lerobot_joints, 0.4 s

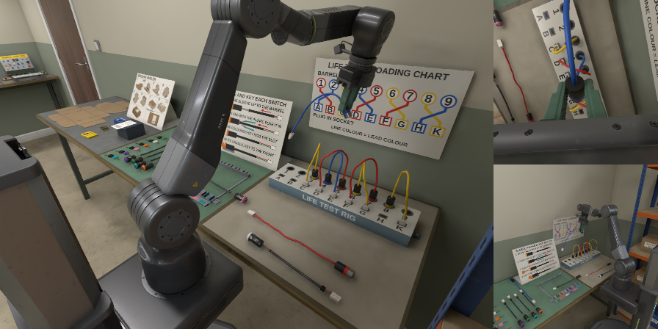R joints 11 39 48 11 92 -87, 642 -141 349, 5 18 -98, 97 -24 0, 22. Torso joints 466. Base. Camera -144 -414 605, 65 56 -51, 65 -76 -2
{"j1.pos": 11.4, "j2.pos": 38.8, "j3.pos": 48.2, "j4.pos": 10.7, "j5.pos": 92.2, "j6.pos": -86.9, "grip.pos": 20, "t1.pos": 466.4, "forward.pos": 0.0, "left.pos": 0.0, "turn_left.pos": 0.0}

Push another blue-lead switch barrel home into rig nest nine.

{"j1.pos": 21.9, "j2.pos": 48.0, "j3.pos": 32.3, "j4.pos": 12.6, "j5.pos": 100.1, "j6.pos": -91.2, "grip.pos": 0, "t1.pos": 466.5, "forward.pos": 0.0, "left.pos": 0.0, "turn_left.pos": 0.0}
